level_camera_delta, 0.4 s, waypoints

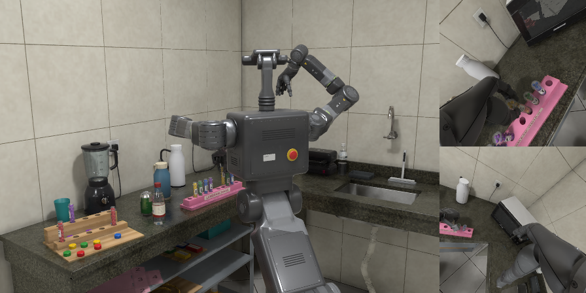R 323 143 2065, 0 100 0, -40 0 92, 96, tips 15 -12 123, 21 106 124, 4 106 125, -13 107 122, -28 104 102. L 9 538 2082, 0 100 0, 45 0 -89, 13, tips 15 -31 124, 24 -59 125, 7 -61 125, -10 -42 56, -22 -42 51. Base. Camera 681, 0 19 98, 100 1 0

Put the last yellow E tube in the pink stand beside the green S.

R500500500 L498500498500500500487t501488497i499506498m500507497r500500500l500500500 B500500500
